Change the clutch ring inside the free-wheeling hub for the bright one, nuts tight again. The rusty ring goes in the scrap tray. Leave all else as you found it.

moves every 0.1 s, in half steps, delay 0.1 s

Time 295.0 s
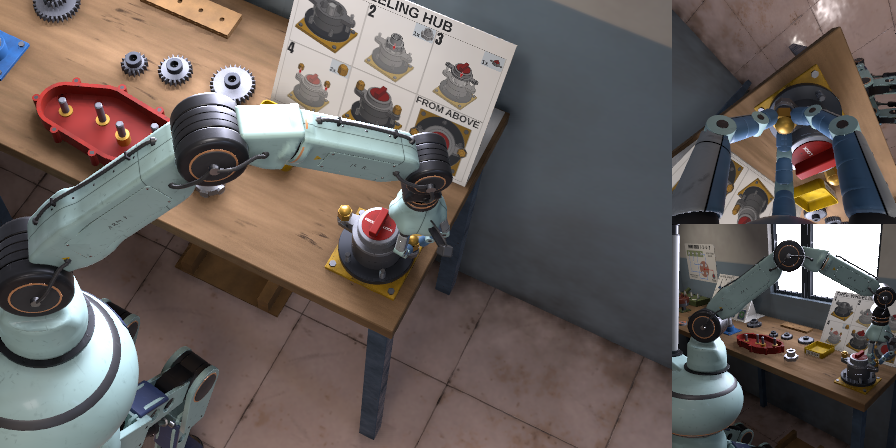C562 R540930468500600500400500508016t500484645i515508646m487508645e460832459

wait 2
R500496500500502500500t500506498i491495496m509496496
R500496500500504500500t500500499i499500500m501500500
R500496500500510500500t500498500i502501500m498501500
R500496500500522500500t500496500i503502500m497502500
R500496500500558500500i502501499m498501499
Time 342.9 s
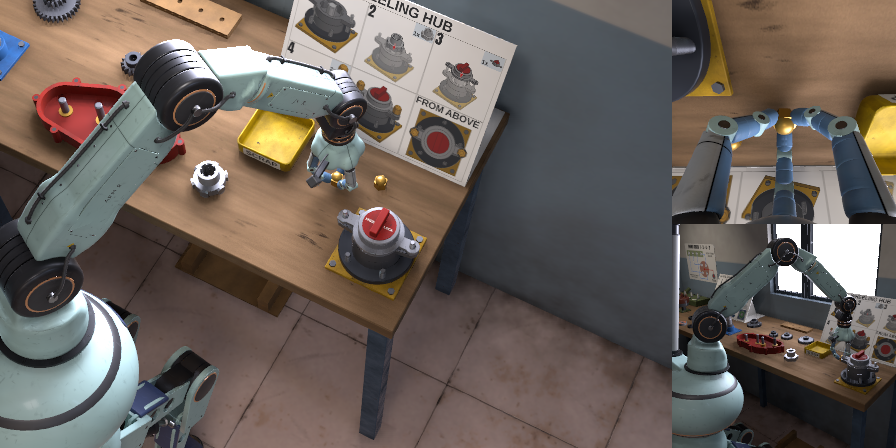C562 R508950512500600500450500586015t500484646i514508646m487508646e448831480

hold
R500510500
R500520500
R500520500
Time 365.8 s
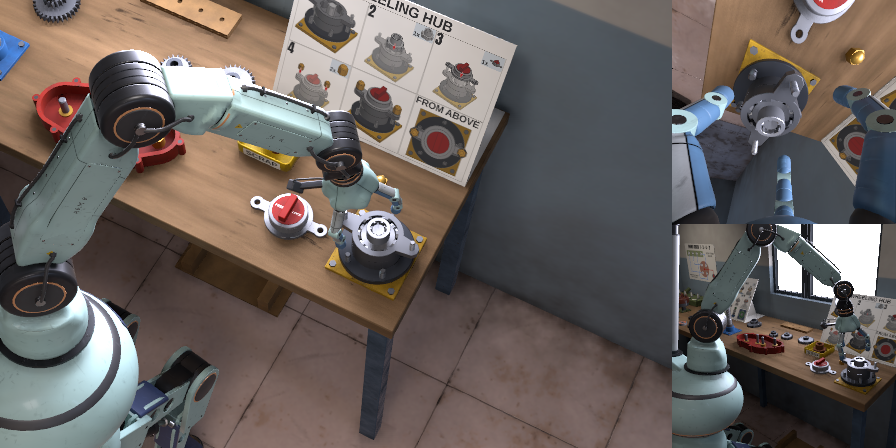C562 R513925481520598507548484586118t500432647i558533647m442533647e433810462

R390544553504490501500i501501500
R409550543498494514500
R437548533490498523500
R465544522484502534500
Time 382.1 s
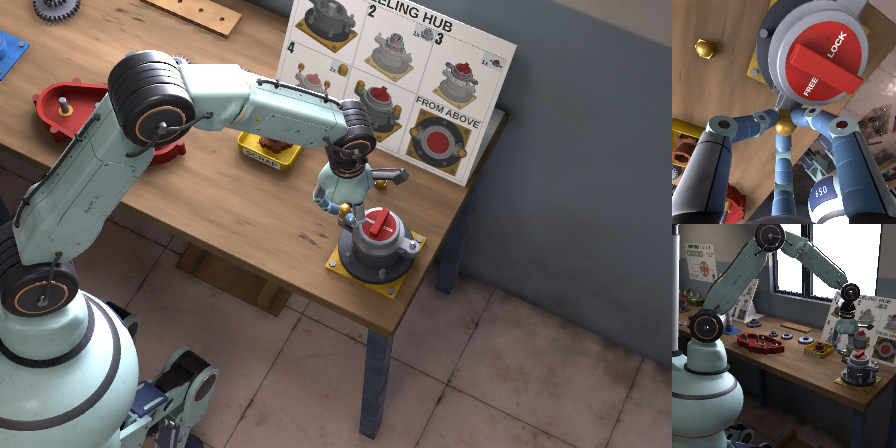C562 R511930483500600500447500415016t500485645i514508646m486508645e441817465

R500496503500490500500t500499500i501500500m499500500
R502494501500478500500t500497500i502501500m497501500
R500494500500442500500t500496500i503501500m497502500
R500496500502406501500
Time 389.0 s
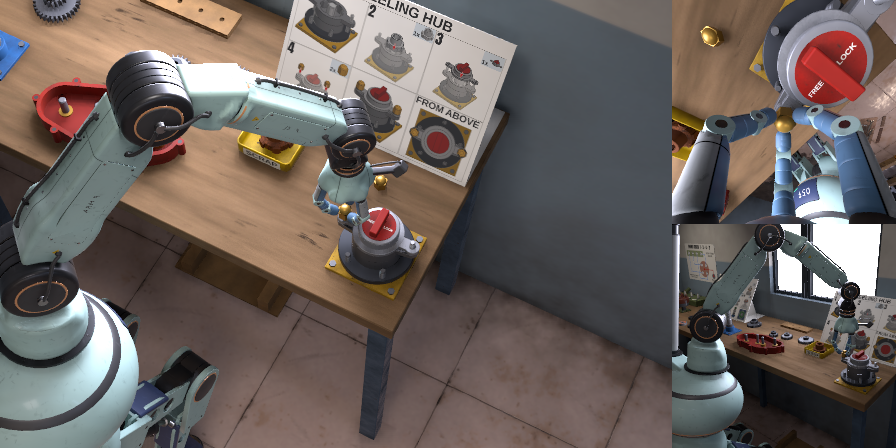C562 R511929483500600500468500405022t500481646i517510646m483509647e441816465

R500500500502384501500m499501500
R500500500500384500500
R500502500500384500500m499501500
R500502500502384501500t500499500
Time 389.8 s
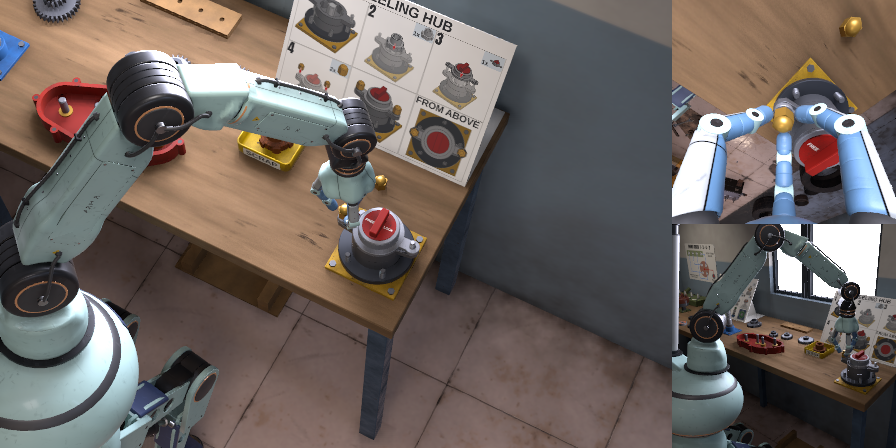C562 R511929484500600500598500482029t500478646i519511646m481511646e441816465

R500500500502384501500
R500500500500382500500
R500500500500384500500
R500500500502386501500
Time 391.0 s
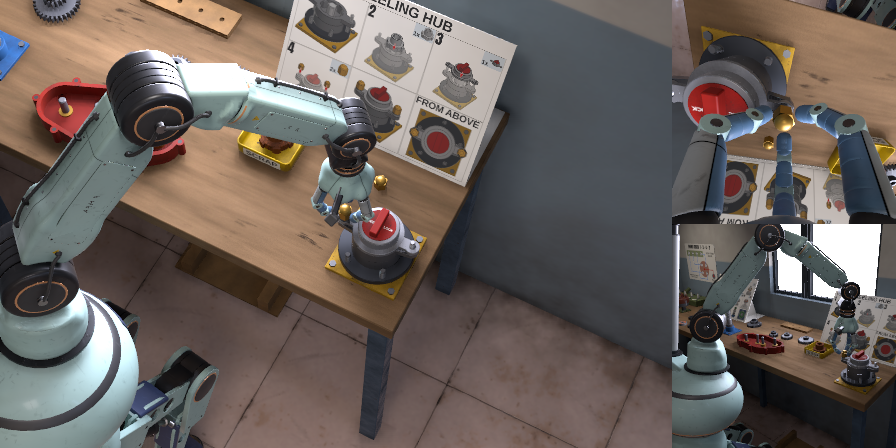C562 R511929484500600500424500565029t500477647i520511646m481511646e441816465

R500506500500390500500
R500506500500432500500
hold
R500500500500496500500
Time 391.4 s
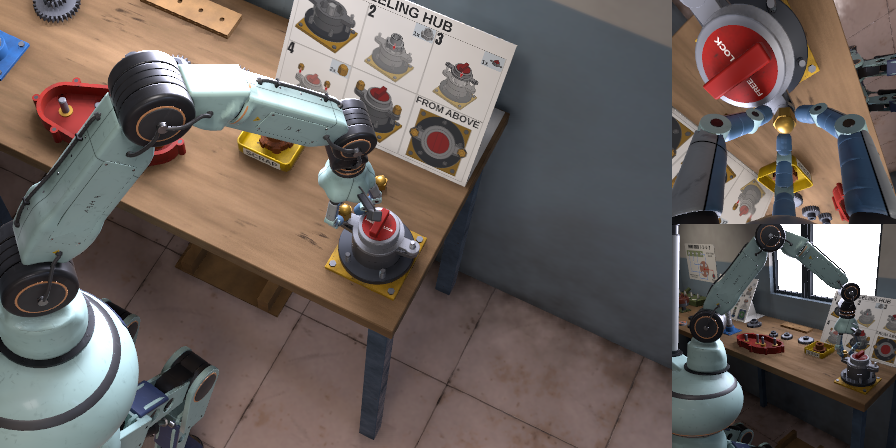C562 R511930483500600499400500499029t500477647i520511646m481511646e441817465

hold
hold
R500500500500504500500t500506500i495498500m504497500
R500500500500508500500t500503499i498499499m502499499
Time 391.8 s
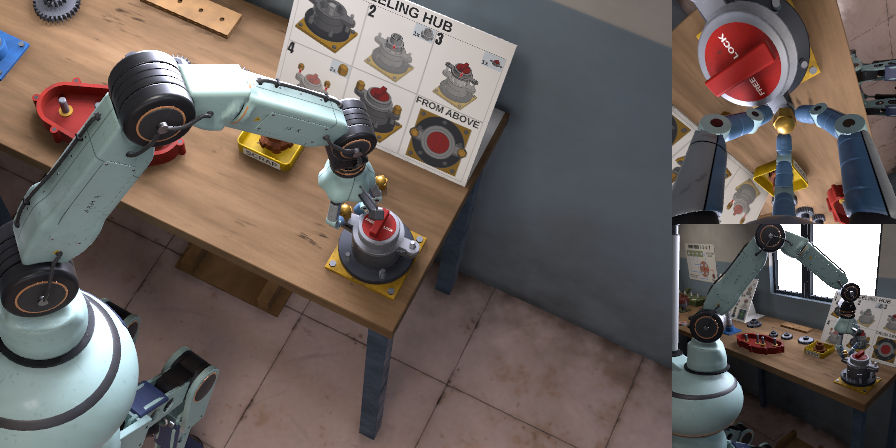C562 R511930483500600499400500497029t500477647i520511646m481511646e441817465

R500500500500508500500t500509496i489494495m511494495
R500500500500514500500t500505500i496498500m504498500
R500500500500552500500t500498501i502501501m501499501
R500500500500592500500t500504498i494497497m505497498
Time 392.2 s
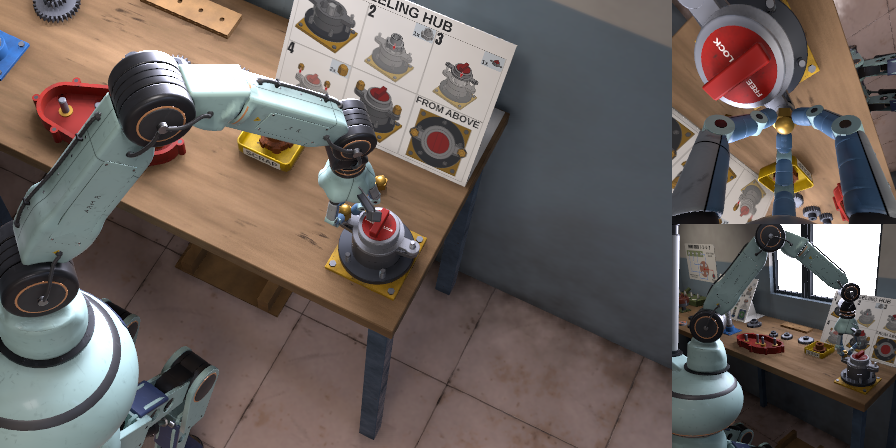C562 R511930483500600499400500504018t500483645i516509645m486509645e441817465

R500500500500610500500t500512493i482491489m515490490
R500500500498616499500t500520489i475487483m522486484
R500500500498618499500t500518490i476487485
R500498500498616499500i478487486
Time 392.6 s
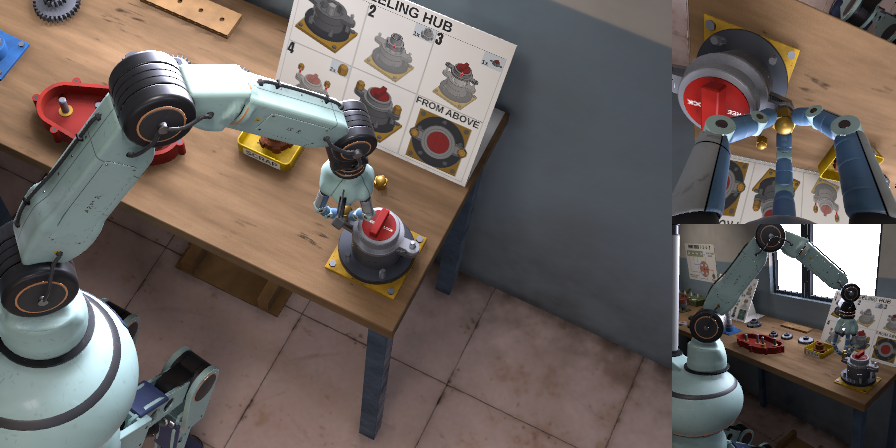C562 R511930483500600500431500573017t500483645i515508645m486508645e441817465

R500498500500618500500m521489486
R502498501500618500500
R500498500500614500500
R500498500498616499500
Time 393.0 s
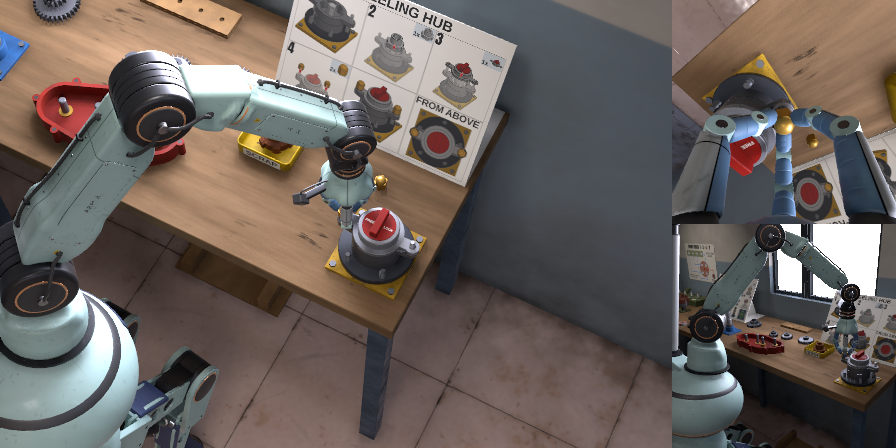C562 R511930483500600500512500599016t500483645i514508645m486507645e442817465

R500498500498618499500
R500498503500616500500
R500498503500618500500
R500498500500616500500t500516491i482489488m518489488
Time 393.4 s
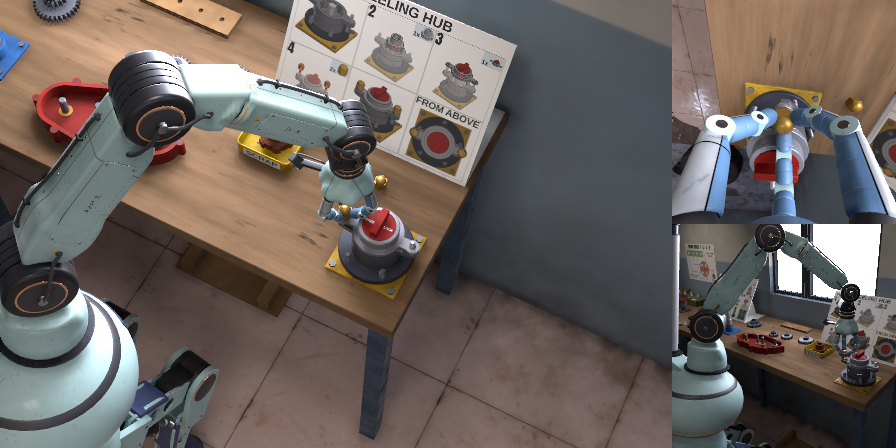C562 R511930483500600500584500555016t500483645i514508645m487508645e441817465

R499498502500618500500t500518490i480487486m521488486
R500498503500616500500
R500498503500618500500
R500498503498616499500
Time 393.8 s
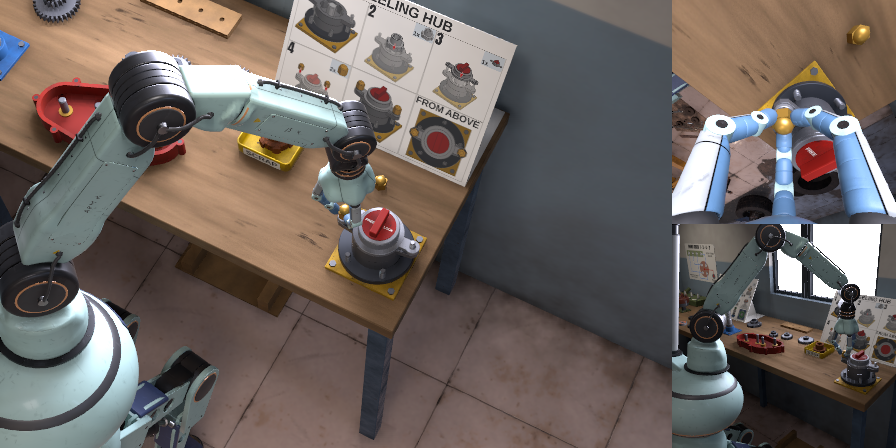C562 R511930483500600500596500471016t500483645i514508645m486508645e442817465

R500498503498618499500
R500498503500616500500
R502498501500618500500
R502498501498618499500
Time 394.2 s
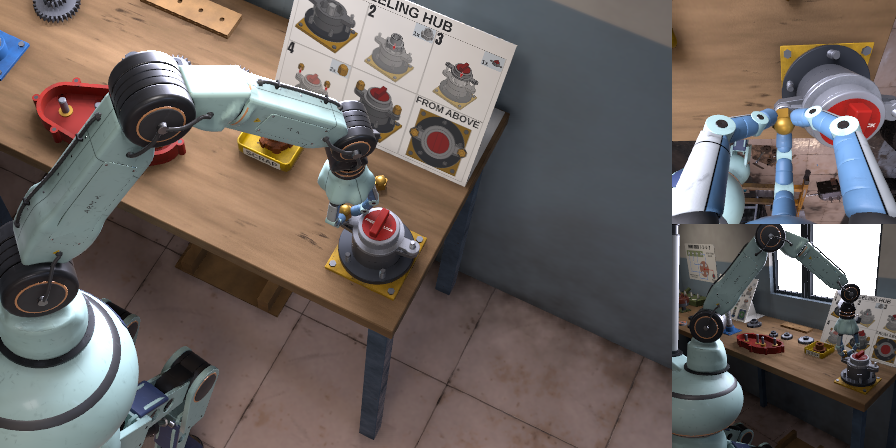C562 R511930483500600500540500408016t500484645i514508645m487508645e442817465

R500498503498618499500
R502500501500608500500i479491486m520485485
R502498501500570500500
R502498501500526500500
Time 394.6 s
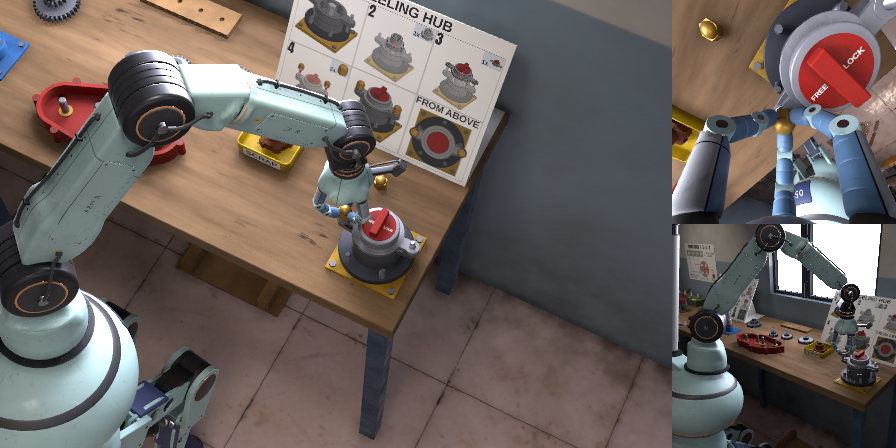C562 R511930483500600500457500410016t500484645i515507644m487509645e441817465

hold
hold
R502496501500498500500t500509496i489494495m511493494
R502496501500494500500t500501500i500499500m501500500
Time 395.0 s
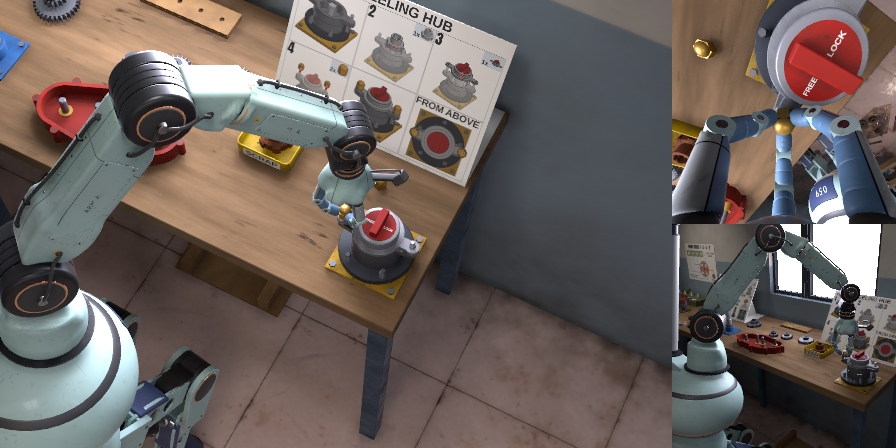C562 R511930483500600500447500415016t500484645i514508644m486508645e442817465

R502492501500490500500t500498500i502501500m498501500
R502488501500478500500t500496500i503501500m497501500
R500492500500440500500
R498498499502404501500t500498500
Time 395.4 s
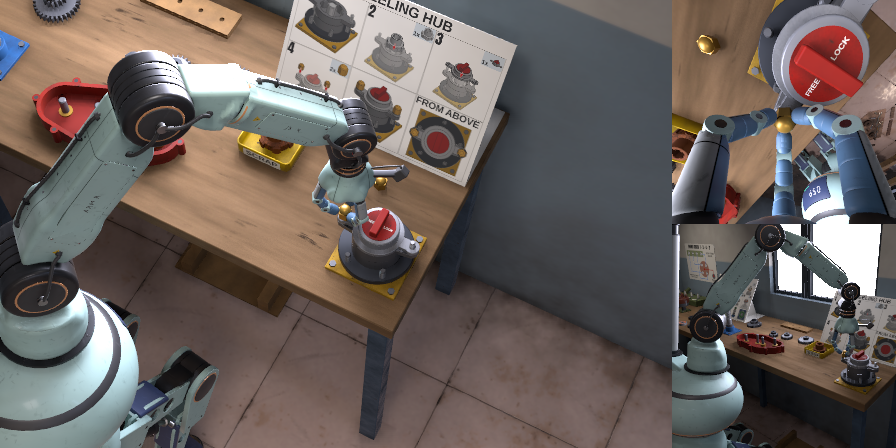C562 R511929484500600500454500411021t500482645i517509645m483510646e441817465

R498500499502386501500t500498500i501501500m498501500
R500500500502384501500t500497501i502502501m498502501
R500500500500384500500i503502501m497502501
R500502500500384500500t500498501i503502501
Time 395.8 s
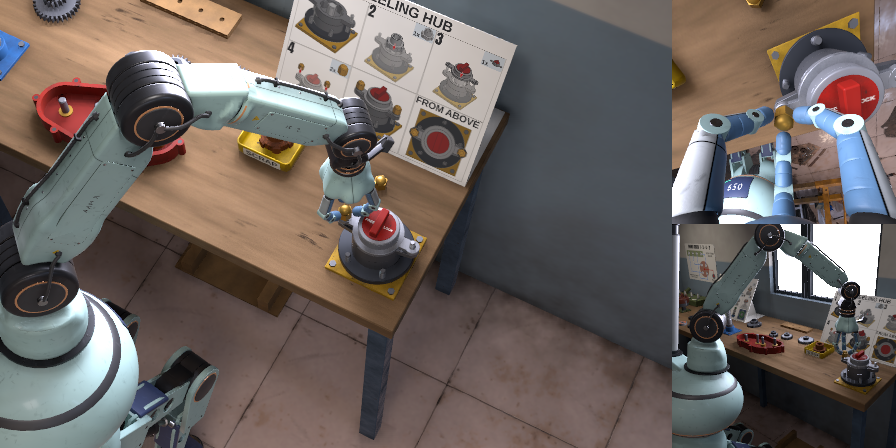C562 R511928483500600500530500405026t500479645i518510645m482510646e441816465

R500500500502386501500t500498501
R500500500502386501500
R500500500502384501500t500499500
R500500500502384501500
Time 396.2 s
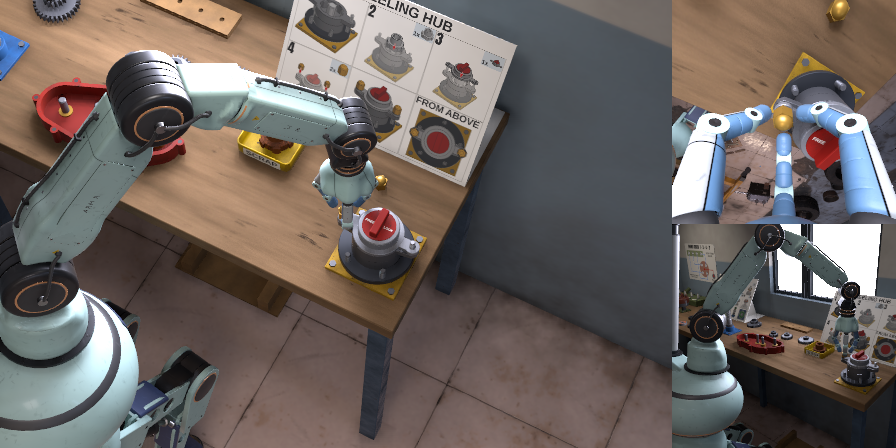C562 R511928483500600500592500461031t500476647i521511646m480512646e441816465

R500500500500384500500
R500500500500382500500
R500500500502384501500
R500500500502384501500
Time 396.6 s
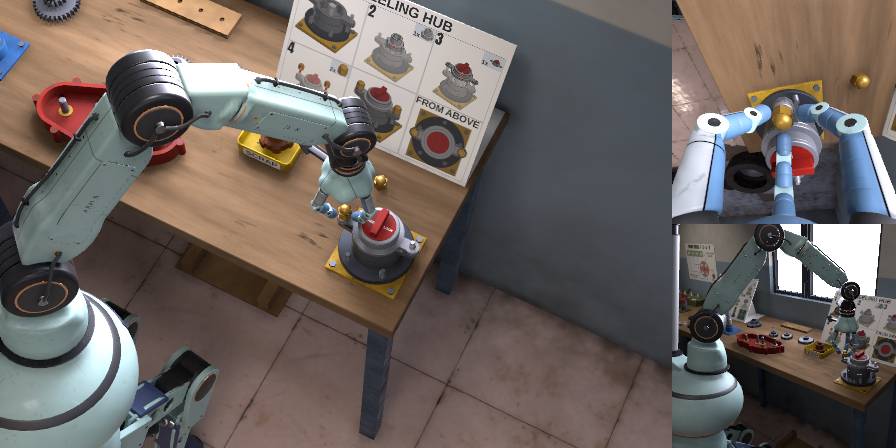C562 R511928483500600500589500546031t500476646i521512646m480511646e441816465

R500502500500386500500
R500500500500386500500
R500500500502384501500
R500500500502384501500
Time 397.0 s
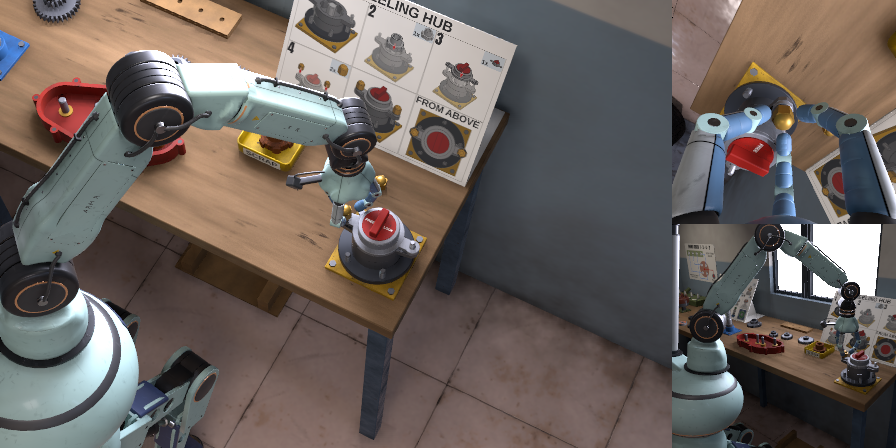C562 R511929483500600500522500597032t500476646i521512646m480512646e441816465

R500500500500382500500
R500500500500384500500
R500500500500384500500
R500500500502386501500
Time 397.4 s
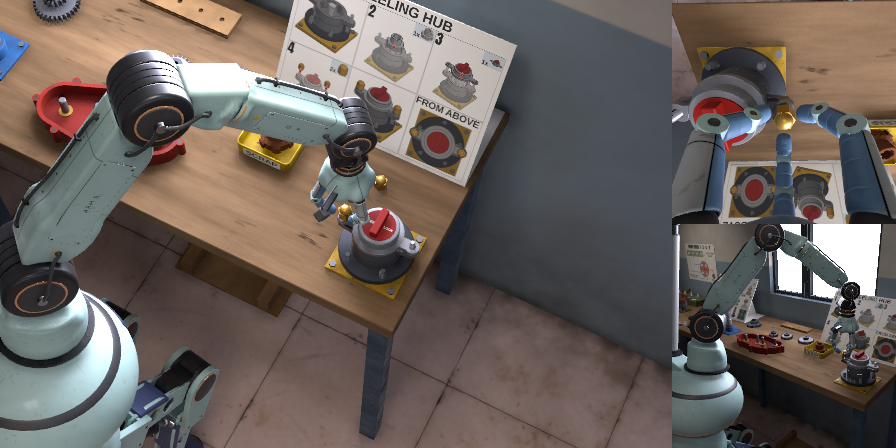C562 R511928483500600500440500580032t500476646i521512646m480512646e441816465

R500506500502382501500
R500512500502390501500
R500510500501432498500
hold
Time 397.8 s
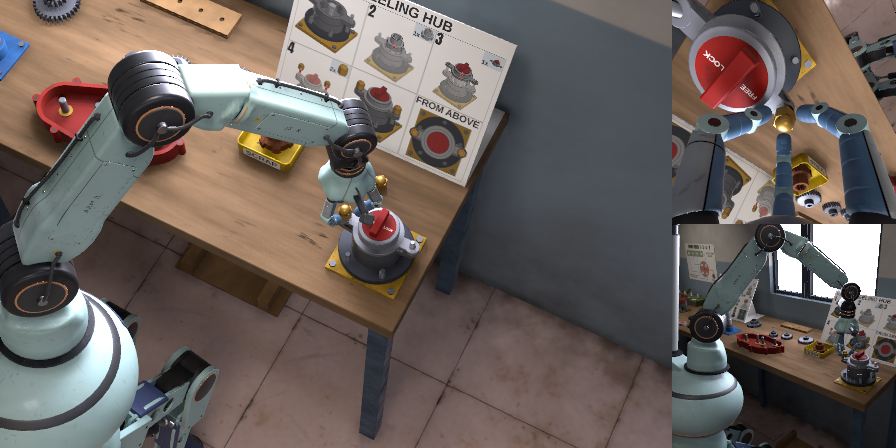C562 R511930483499600500400499508031t500476646i521512646m480512646e442817465

hold
R500498500500500500500
hold
Rt500505500i496498500m505498500
R500500500500496500500t500511500i490495500m510495500
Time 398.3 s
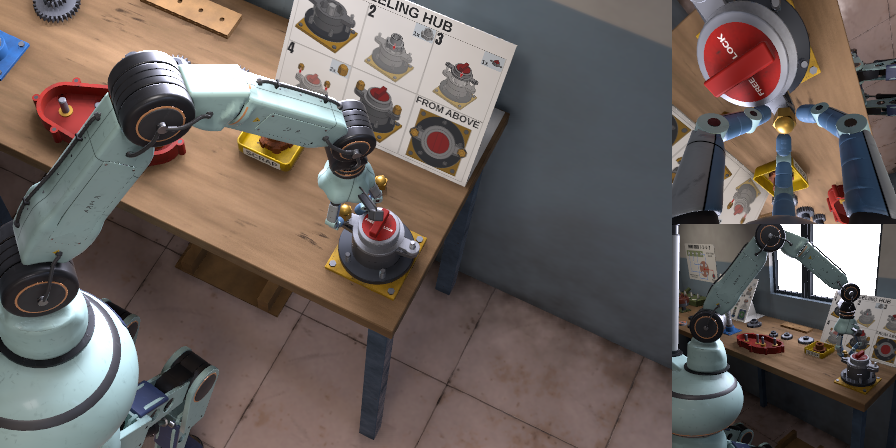C562 R511930483500600500400500497031t500476646i521512646m480512646e441817465

R500500500500492500500t500511500
Rt500503499i496498498m504497498
R500502500500508500500t500508495i489493493m510494493
R500502500500550500500t500515491i481488487m519489487
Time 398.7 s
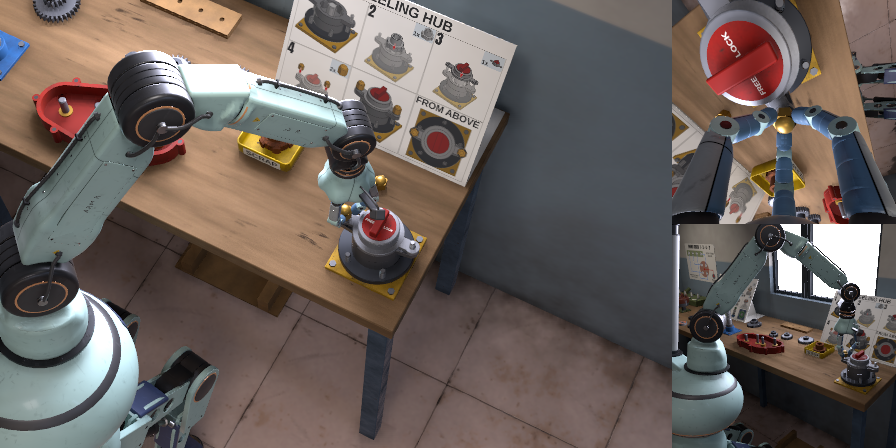C562 R511930483500600500400500493018t500483647i516509647m485509647e441817465

R502500501500594500500t500517490i478487485m522487485
R500498500500614500500t500518490i477487485
R500498500498618499500t500518490i476487484m522486485
R500498500497620500500
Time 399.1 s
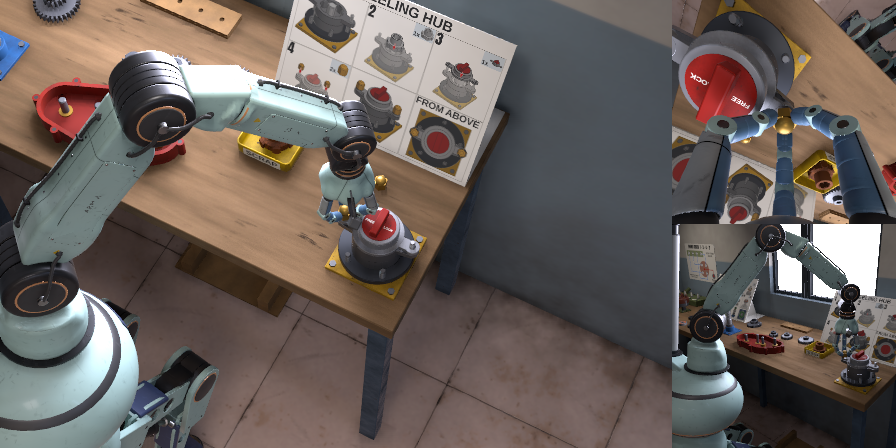C562 R511930483500600500413500549016t500484645i515508645m487508645e441817465

R500498500500620500500
R500498500500618500500
R499498502500618500500
R499498502498618499500
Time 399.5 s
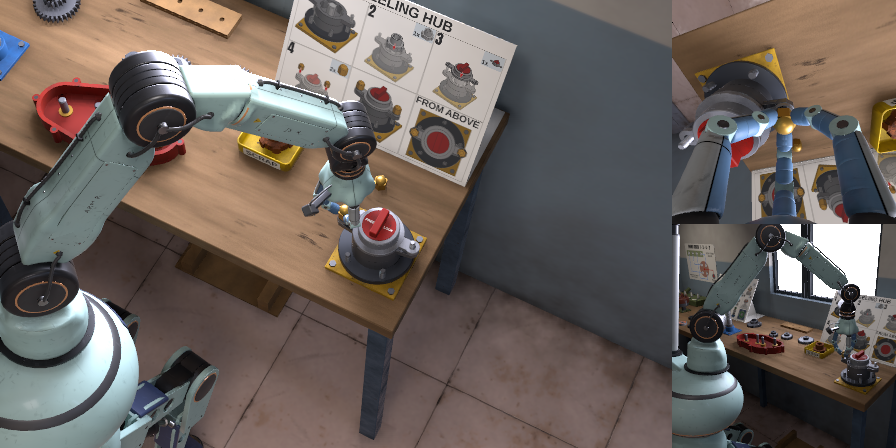C562 R511930483500600500484500599016t500484645i515508645m487508645e442817465

R499498502498620499500
R499498502500622500500
R500498503500618500500
R500498503500620500500
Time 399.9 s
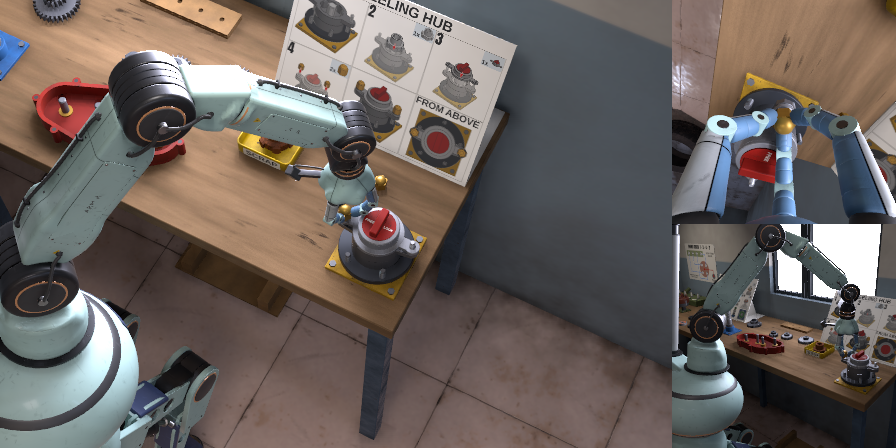C562 R511930483500600500566500575016t500484646i514508645m487508645e441817465

R499500502500620500500
R500500503500618500500t500520489i476490485m518484486
R500500503502620501500
R500498503500620500500
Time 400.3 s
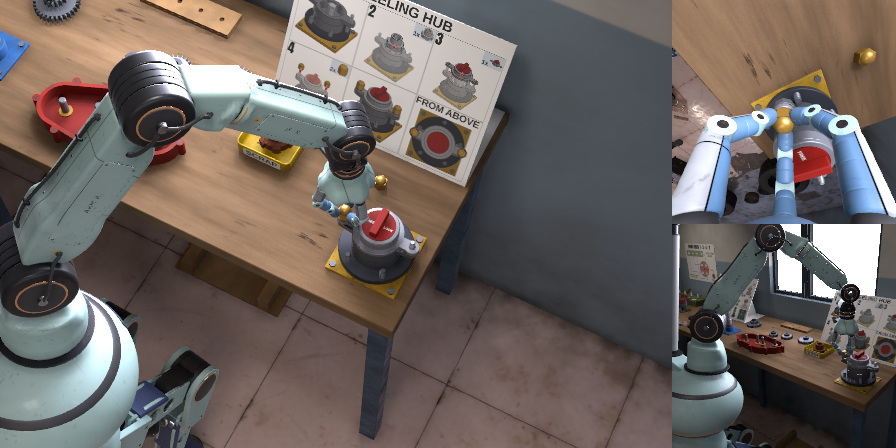C562 R511930483501600499600499496016t500483646i515507645m488508645e441817465

R500498503500620500500t500519489m521486485
R500500503500618500500
R500498503500618500500
R500498503498620499500i478487485
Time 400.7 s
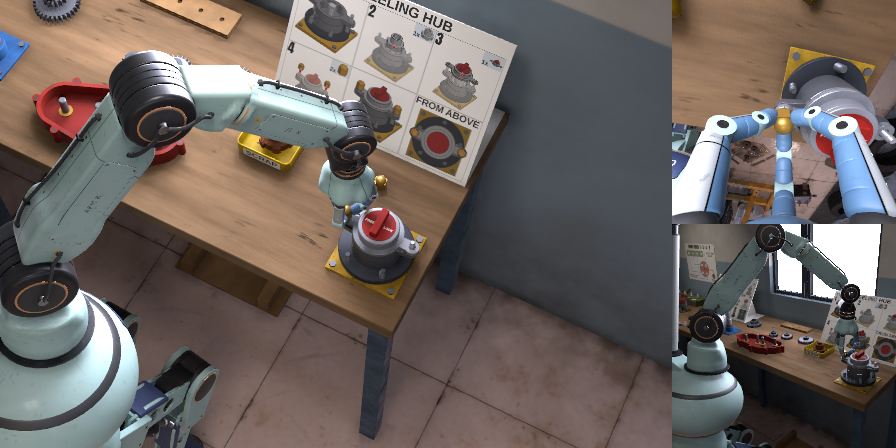C562 R511931483500600500560500420016t500484645i513508645m486508645e442817465

R502498501498618499500
R502500501500620500500m521484484
R502502501500612500500
R502500501500572500500i476491485m520482484
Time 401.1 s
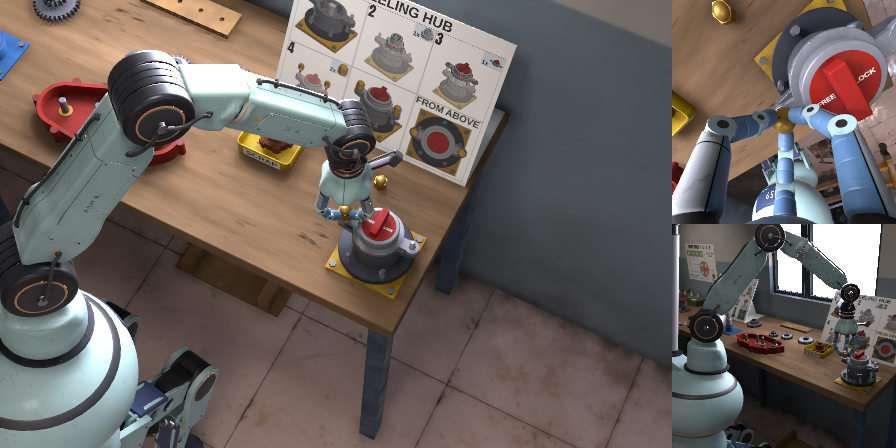C562 R511930483500600499476500403016t500484645i515506645m487510646e441817465

hold
hold
hold
Rt500509496i488494494m512491493
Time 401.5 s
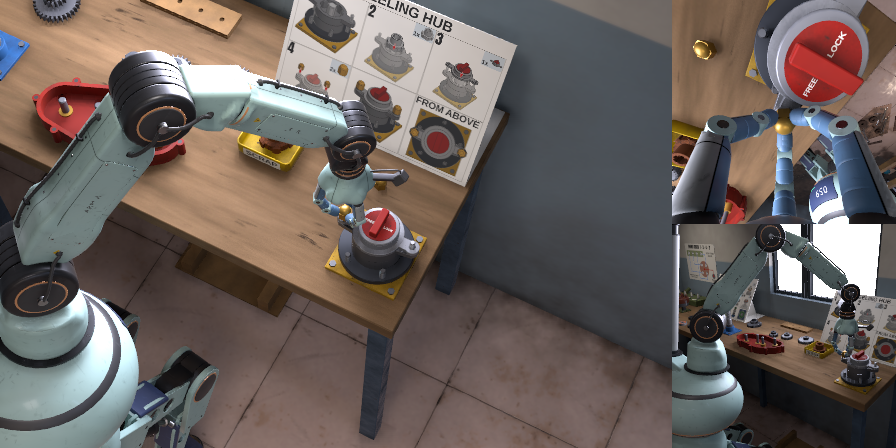C562 R511930483500600500447500416016t500484645i514507645m486509646e442817465

R502498501500496500500t500499500i500499500m501500500
R502492501500490500500t500498500i502501500m499501500
R499490502500478500500t500496500i503501500m497501500
R500492500502440501500
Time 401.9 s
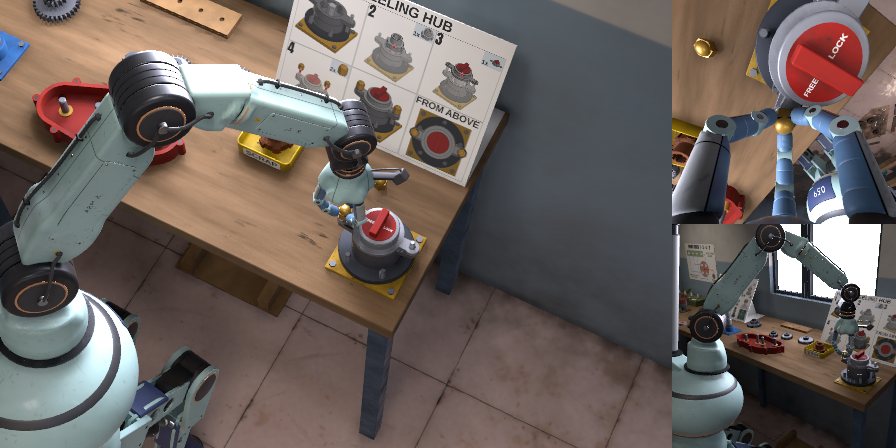C562 R511930483500600500449500414020t500483645i516508646m485510647e441817465

R500498500502404501500t500499500
R500500500502388501500t500499500i501501500m499501500
R500500500500384500500i501501500m499501500
R500500500500384500500
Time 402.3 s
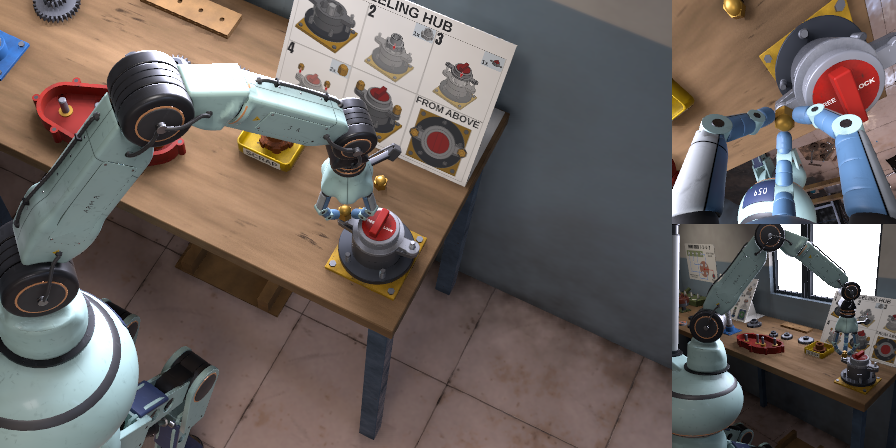C562 R511929484500600500509500400024t500480645i518509646m482511646e441817465

R498502499502384501500t500499500i501501500m499500500
R498500499502384501500t500498501i501501501m498500500
R500500500502384501500i501501501
R500500500502384501500t500498501i501501501
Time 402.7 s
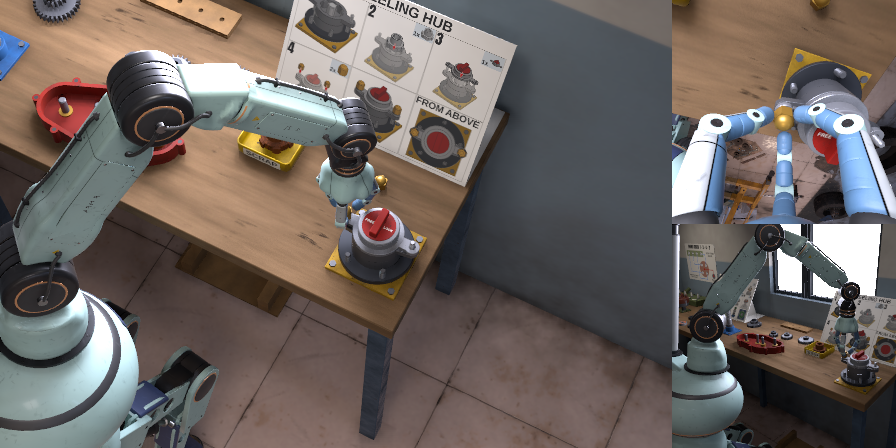C562 R511929483500600500582500442026t500479646i519510646m481511646e441816465

R500500500502384501500
R500500500500386500500
R500500500500386500500
R500500500502382501500
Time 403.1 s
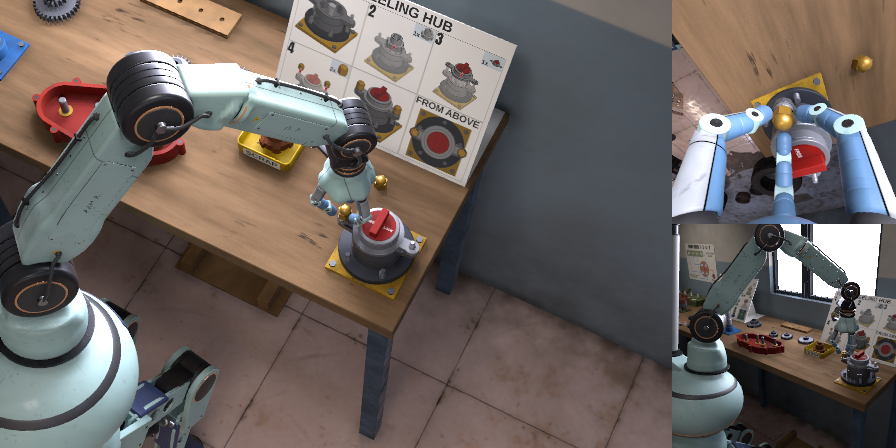C562 R511929483500600500597500524029t500477646i519511647m480511646e441816465

R500500500502384501500
R500502500500384500500
R500500500500386500500
R500500500502384501500
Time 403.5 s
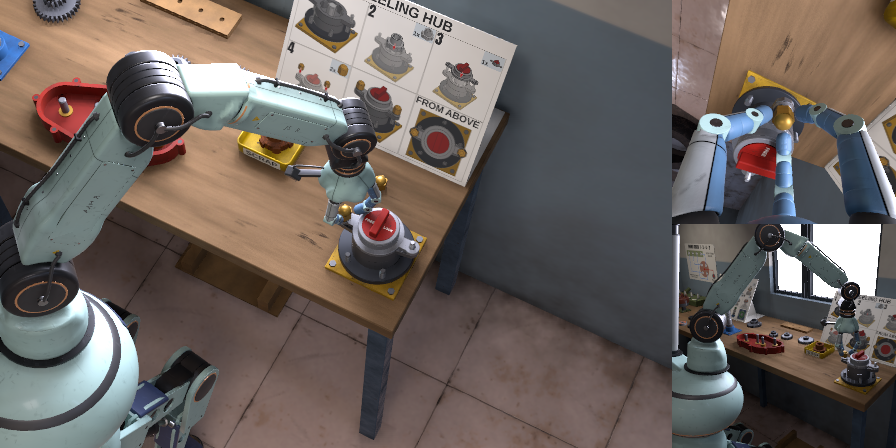C562 R511929483500600500543500590029t500477646i519511647m480511646e441816465

R500500500502384501500
R500500500500386500500
R500500500500384500500
R500500500502384501500
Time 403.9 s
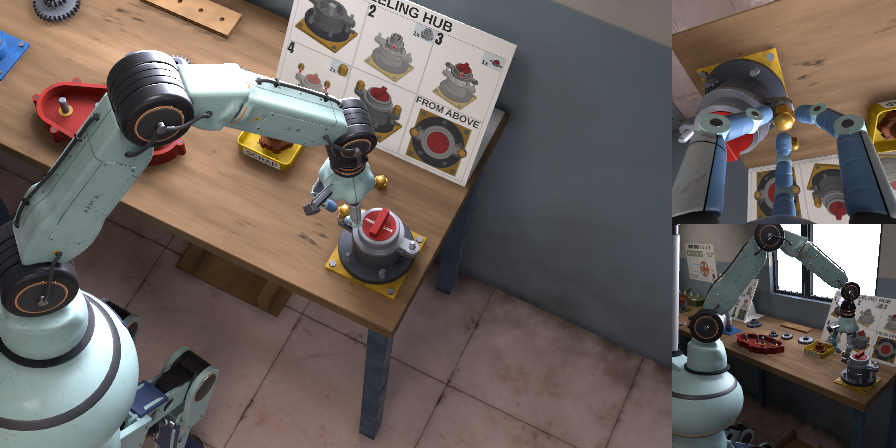C562 R511929483500600500459500591029t500477646i519511647m480511646e441816465

R500502500502384501500
R500506500500384500500
R500510500501392498500
R500506500502430501500
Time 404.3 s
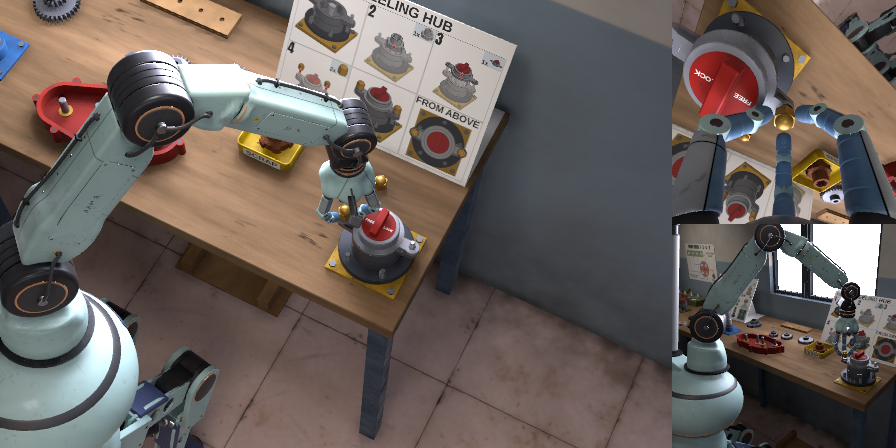C562 R511929483500600500404500528029t500478646i519511647m480511646e441817465

R500502500500476500500
hold
R500500500
Rt500506500i495497500m504498501
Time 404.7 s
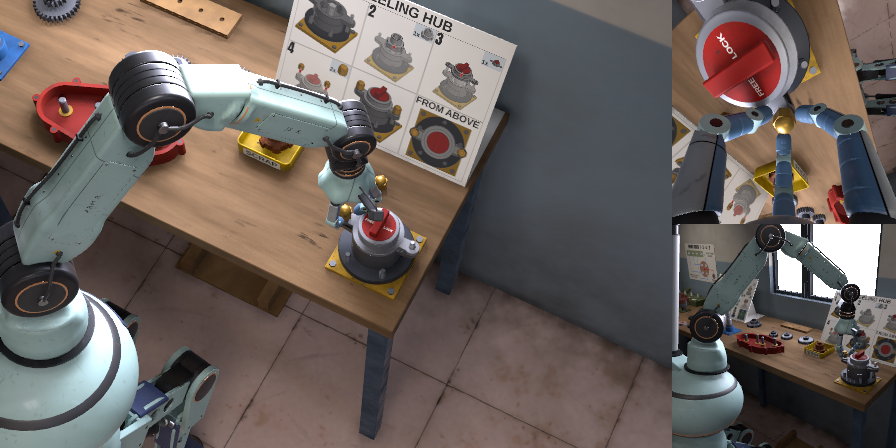C562 R511930483500600500400500497029t500477646i519511647m480511646e441817465

R500500500500504500500t500511500m509495501
R500500500500506500500t500508500i495497500m509495500
R500500500500506500500t500500499m506497500
R500500500500512500500t500506497i492495496m507496496
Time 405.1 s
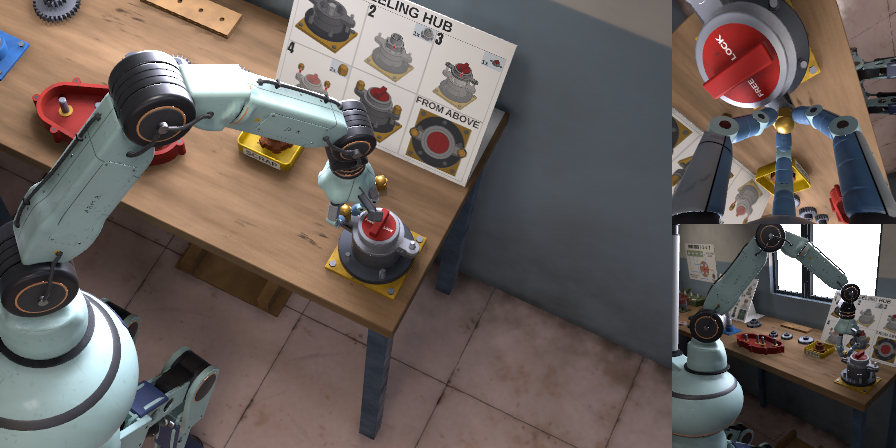C562 R511930483500600500400500499019t500483647i516509647m485508648e441817465

R500500500500550500500t500517491i479488487m519489487
R500500500500590500500t500524487i471484479m528484479
R500500500500610500500t500524486i470484478m528483478
R500498500498612499500t500526484i468483475m530481475
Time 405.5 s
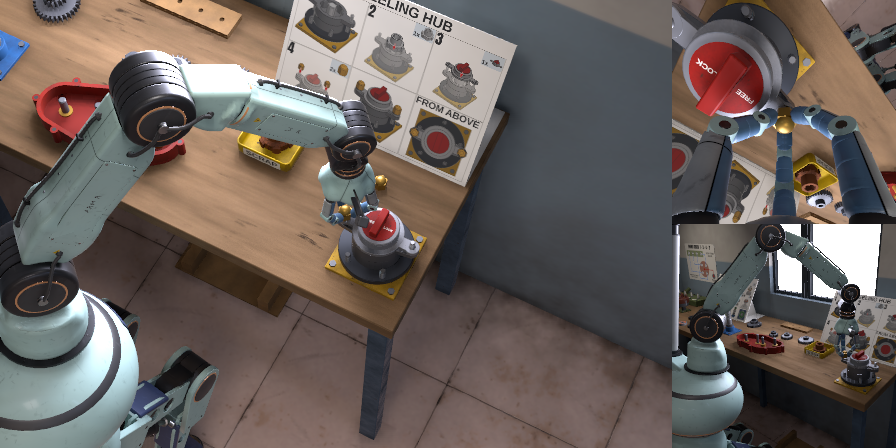C562 R511930483500600500407500536016t500484646i515508647m487508647e442817465

R500498500498612499500
R499498502500612500500
R499498502500614500500i468483476m529481476
R499498502500612500500
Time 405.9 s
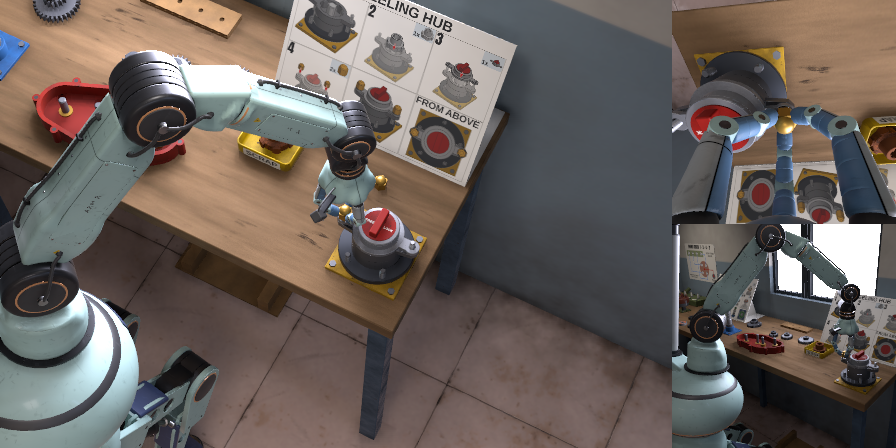C562 R511931483500600500464500593015t500485646i515507646m487508646e442817465

R499498502500614500500
R499498502500612500500
R500498503500614500500
R500498503500614500500
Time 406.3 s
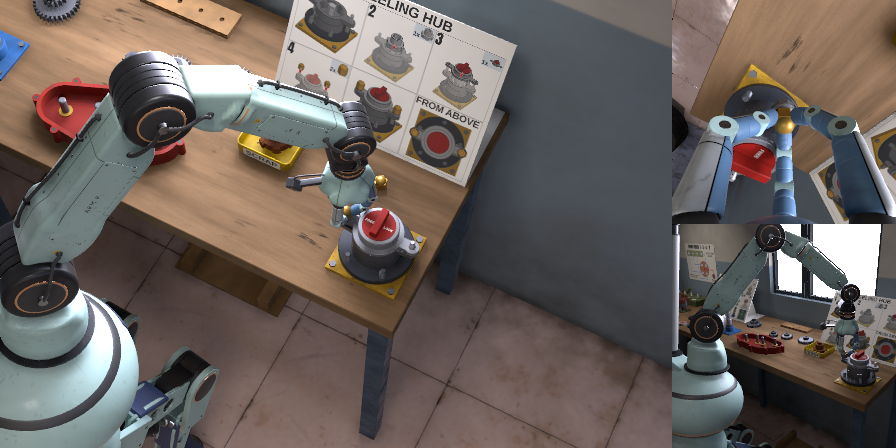C562 R511931483500600500546500589015t500485646i515508646m487508646e442817465

R500498503500614500500
R500500503499612502500i468485476m526478476
R499500504500616503500i466486475m523476477
R499500504502614501500
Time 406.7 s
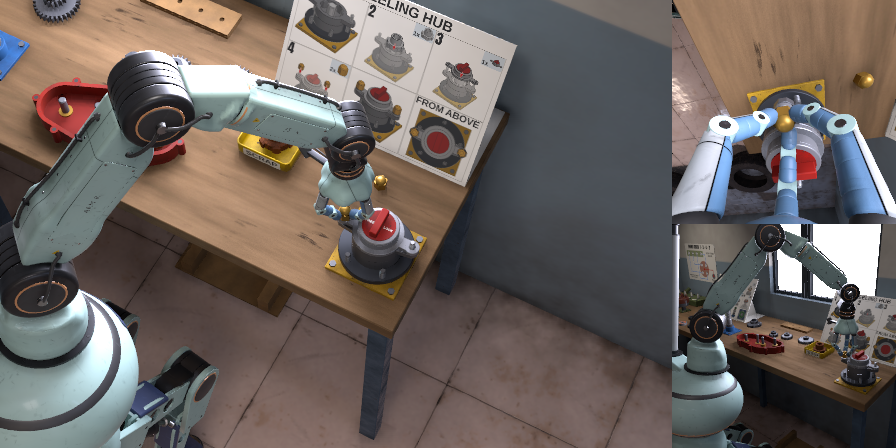C562 R511930483501600499597499525015t500484646i517505646m492511645e441817465

R500500503501612498500
R500500503500612500500
R502500504500614500500t501526484i468485476m526476477
R502500504500614500500
